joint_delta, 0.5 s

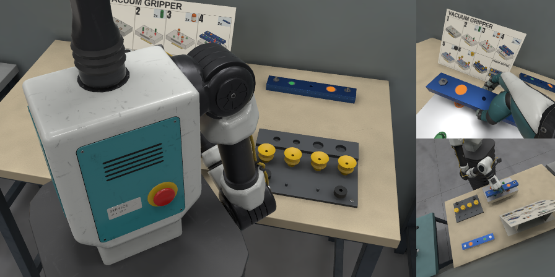R joints -7 12 135 -1 -87 55, 396 -274 162, 26 30 -92, 75 -66 0, 44, tips 14 16 124, 23 75 125, 6 75 125, -10 43 55, -22 42 50. Torso joints 434. Base. Camera -542 109 938, 66 -33 -68, -45 -89 -1

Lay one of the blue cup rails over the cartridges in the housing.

R490496497507516488485t503524495i499487497m500488497r500500500l500500500 B500500500
